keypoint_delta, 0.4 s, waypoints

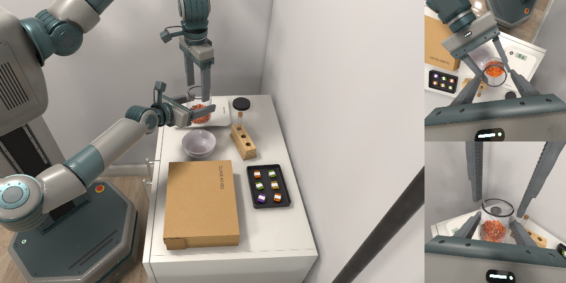R -37 622 792, 60 35 72, 77 0 -64, 80. L -48 561 783, 0 100 0, -51 0 86, 88. Camera 765, 0 71 70, 100 0 0

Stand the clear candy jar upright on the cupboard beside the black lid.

R500500500508500494492500507 L500501500528500452473499546
